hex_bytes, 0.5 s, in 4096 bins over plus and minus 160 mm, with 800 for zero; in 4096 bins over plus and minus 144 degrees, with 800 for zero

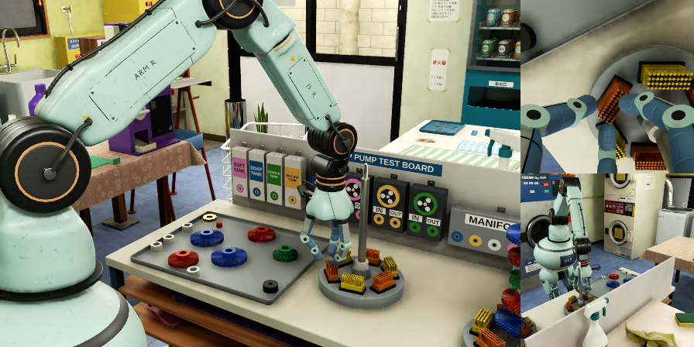R 132 526 1002, -1 100 0, 100 1 8, 25, tips 0 -20 147, 18 10 147, -18 11 147. Base. Camera 1359, -1 33 95, 100 2 0

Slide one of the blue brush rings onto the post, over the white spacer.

89771A78D80080080463E80063A80198B8DF7FB6798E27F8800800800
